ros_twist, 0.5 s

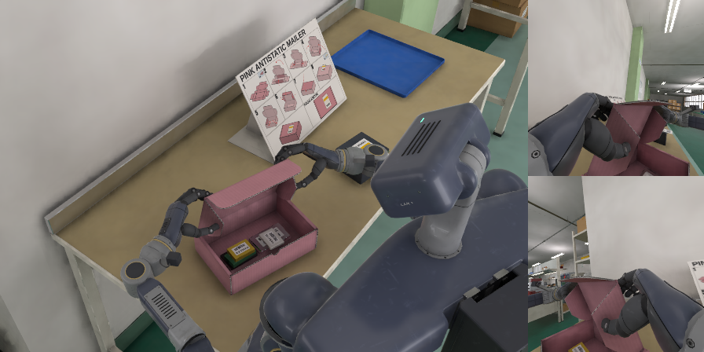R 574 -117 196, -2 94 -35, 71 25 66, 58, tips 16 11 124, 21 84 126, 4 83 125, -12 84 122, -27 86 109. L 567 113 196, 3 -93 -35, -72 23 -66, 58, tips 16 -11 124, 20 -84 125, 4 -83 125, -12 -84 122, -27 -86 109. Base. Camera -304 534 1241, 60 -40 -69, -54 -84 1

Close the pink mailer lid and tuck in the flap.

right_twist: {linear: {x: -0.096, y: -0.011, z: -0.072}, angular: {x: -0.53, y: -0.70, z: -0.08}}
right_gripper: {position: 0.058}
right_thumb: {thumb_x: -0.002, thumb_y: 0.000, thumb_z: 0.000}
right_index: {index_x: 0.000, index_y: 0.000, index_z: -0.002}
right_middle: {middle_x: 0.000, middle_y: 0.000, middle_z: 0.000}
right_ring: {ring_x: 0.000, ring_y: 0.000, ring_z: 0.000}
right_little: {little_x: 0.000, little_y: 0.000, little_z: 0.000}
left_twist: {linear: {x: -0.096, y: 0.010, z: -0.073}, angular: {x: 0.56, y: -0.70, z: 0.11}}
left_gripper: {position: 0.058}
left_thumb: {thumb_x: -0.002, thumb_y: 0.002, thumb_z: 0.000}
left_index: {index_x: 0.002, index_y: 0.000, index_z: 0.002}
left_middle: {middle_x: 0.000, middle_y: 0.000, middle_z: 0.000}
left_ring: {ring_x: 0.000, ring_y: 0.000, ring_z: 0.000}
left_little: {little_x: 0.000, little_y: 0.000, little_z: 0.000}
cmd_vel: {linear: {x: 0.000, y: 0.000}, angular: {z: 0.000}}
